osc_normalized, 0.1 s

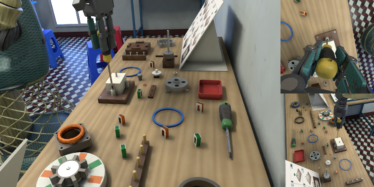R 544 -646 208, 1 -1 -100, -59 81 -1, 31. Camera 563 -1341 423, 10 86 -51, 98 -16 -8

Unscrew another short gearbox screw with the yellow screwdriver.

[0.008, -0.003, 0.000, -0.005, 0.002, 0.341, 0.62]
